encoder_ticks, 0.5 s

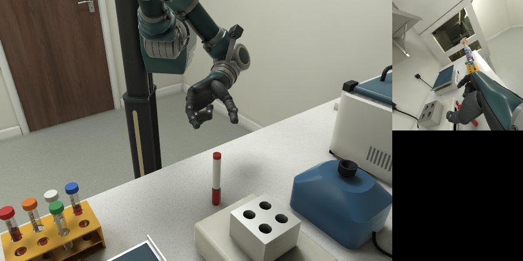R joints -2 138 -27 139 -116 100 47, 268 -539 197, 40 -84 -37, -90 -44 1, 42, tips 15 7 124, 15 86 125, 6 43 74, -10 40 66, -22 39 60. Torso joints 663. Camera 340 -1102 506, -17 85 -50, 98 18 -1
2025,3619,1744,3629,730,3181,2584,42,15,7,124,15,86,125,6,43,74,-10,40,66,-22,39,60,663

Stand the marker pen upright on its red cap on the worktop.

2139,3644,1758,3629,765,3211,2473,42,15,7,124,15,86,125,6,43,74,-10,40,66,-21,39,60,664
